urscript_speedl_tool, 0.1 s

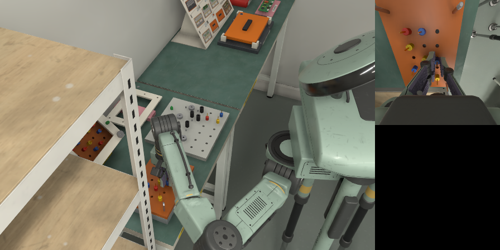R -69 1037 788, 0 100 0, 92 0 -40, 10. Base. Camera 1094, 0 71 71, 100 0 0

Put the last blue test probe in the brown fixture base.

speedl(in_tool([0.001, 0.000, 0.021, 0.00, 0.00, 0.00]), a=5)
rq_move(255)
set_base([0.000, 0.000, 0.00])
